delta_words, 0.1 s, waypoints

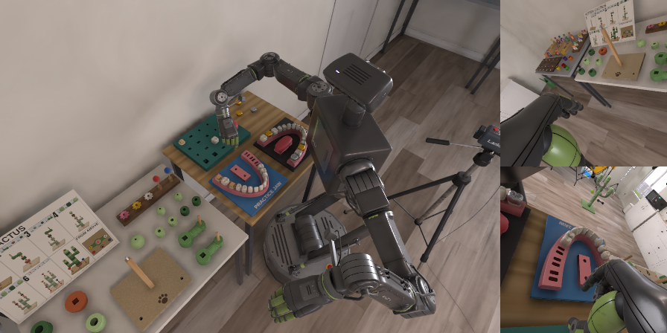R -70 1028 920, 1 100 0, 40 0 -92, 28, tips 15 17 124, 15 76 125, 6 44 74, -10 40 66, -22 39 59. L 122 797 186, 0 100 0, 98 0 18, 96, tips 15 12 123, 21 -106 124, 4 -106 125, -13 -107 122, -28 -104 102. Base. Camera 1124, 1 80 61, 100 -1 0

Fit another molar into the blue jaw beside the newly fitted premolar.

R left 32 away 25 cw 24 close 1t500499500i500500500m500500500r500500499l500500500 L near 1 tipaway 0 B500500500
